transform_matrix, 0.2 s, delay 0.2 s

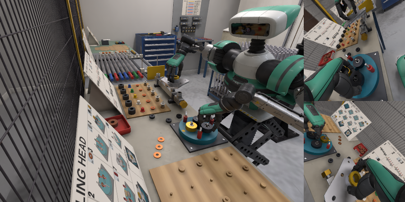R 406 -167 155, 0 1 -100, 90 44 0, 39, tips 15 19 124, 24 73 125, 6 74 125, -10 43 55, -22 42 51. L 399 144 56, 0 0 -100, -49 87 0, 28, tips 15 -17 124, 15 -74 125, 6 -44 63, -10 -42 56, -22 -42 51. Base. Camera 807 591 480, -29 -83 -48, -95 32 1
right matrix: -0.442 0.897 0.002 0.406 0.897 0.442 0.006 -0.167 0.004 0.005 -1.000 0.155; gripper: 0.039; thumb: 0.015 0.019 0.124; index: 0.024 0.073 0.125; middle: 0.006 0.074 0.125; ring: -0.010 0.043 0.055; little: -0.022 0.042 0.051
left matrix: -0.869 -0.494 0.001 0.399 -0.494 0.869 0.003 0.144 -0.002 0.002 -1.000 0.056; gripper: 0.028; thumb: 0.015 -0.017 0.124; index: 0.015 -0.074 0.125; middle: 0.006 -0.044 0.063; ring: -0.010 -0.042 0.056; little: -0.022 -0.042 0.051
base: 0.000 0.000 0.000

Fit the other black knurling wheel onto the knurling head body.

right matrix: -0.442 0.897 0.003 0.406 0.897 0.442 0.006 -0.167 0.004 0.005 -1.000 0.157; gripper: 0.024; thumb: 0.019 0.053 0.113; index: 0.022 0.055 0.120; middle: 0.006 0.058 0.120; ring: -0.010 0.044 0.055
left matrix: -0.869 -0.494 0.002 0.399 -0.494 0.869 0.003 0.144 -0.003 0.002 -1.000 0.052; gripper: 0.030; thumb: 0.015 -0.014 0.124; index: 0.015 -0.076 0.125; ring: -0.009 -0.042 0.056; little: -0.021 -0.042 0.051
